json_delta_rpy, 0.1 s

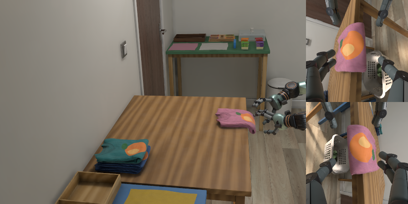R 537 -57 18, 73 58 -37, 46 0 89, 95, tips 0 -57 145, 12 56 147, -12 55 147. L 535 50 17, 73 -57 -38, -46 0 -89, 95, tips 0 57 145, 12 -55 146, -12 -56 146. Base. Camera 674 1728 861, 23 -89 -39, -97 -22 -7

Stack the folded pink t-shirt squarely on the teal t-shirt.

{"right": {"position": {"x": 7.6, "y": -0.4, "z": -5.3}, "rotation": {"roll": -0.1, "pitch": -1.7, "yaw": -0.2}}, "left": {"position": {"x": 6.9, "y": -0.3, "z": -5.2}, "rotation": {"roll": 0.4, "pitch": -1.5, "yaw": 0.2}}}
